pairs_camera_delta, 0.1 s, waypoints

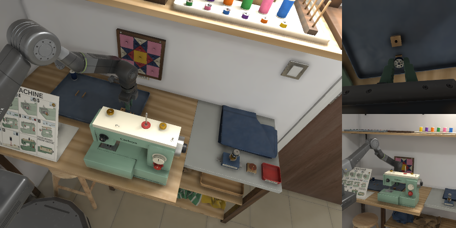R -215 -43 1076, -12 62 78, 30 -72 62, 19. Base. Camera 892, 12 -63 -77

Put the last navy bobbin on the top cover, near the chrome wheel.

position x=+52 y=-2 z=-54 rotation rx=+2.3 ry=+2.2 rz=+5.2 grip=-5 | base forward=+0 left=+0 turn_left=+0.0
